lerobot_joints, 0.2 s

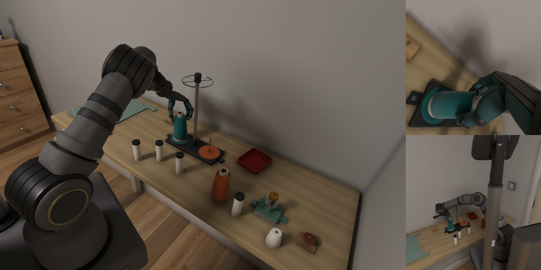R joints -17 50 41 77 105 -77 -98, 509 259 107, -8 -33 -94, 97 -24 0, 44, tips 13 7 104, 18 63 106, 3 62 106. Torso joints 520. Camera 82 -357 569, 54 61 -58, 78 -63 6
{"j1.pos": -17.0, "j2.pos": 49.7, "j3.pos": 40.7, "j4.pos": 76.7, "j5.pos": 104.9, "j6.pos": -77.4, "j7.pos": -97.8, "grip.pos": 54, "thumb_x.pos": 12.6, "thumb_y.pos": 6.5, "thumb_z.pos": 104.4, "index_x.pos": 18.0, "index_y.pos": 63.4, "index_z.pos": 105.6, "middle_x.pos": 2.9, "middle_y.pos": 62.4, "middle_z.pos": 105.7, "t1.pos": 520.0}

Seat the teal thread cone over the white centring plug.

{"j1.pos": -14.3, "j2.pos": 41.2, "j3.pos": 43.6, "j4.pos": 82.5, "j5.pos": 109.5, "j6.pos": -80.9, "j7.pos": -95.6, "grip.pos": 75, "thumb_x.pos": 12.6, "thumb_y.pos": 0.5, "thumb_z.pos": 104.4, "index_x.pos": 18.0, "index_y.pos": 73.9, "index_z.pos": 105.6, "middle_x.pos": 2.9, "middle_y.pos": 73.9, "middle_z.pos": 105.7, "t1.pos": 520.1}
